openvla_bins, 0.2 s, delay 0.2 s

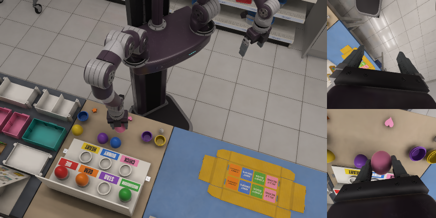R -217 84 1447, -3 49 87, 100 -1 4, 55. L 390 -270 1294, -3 49 87, 85 -44 28, 94. Base. Camera 1405, 3 -49 -87

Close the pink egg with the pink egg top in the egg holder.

134 160 112 129 127 128 118 128 129 128 128 128 128 255 128 128 128
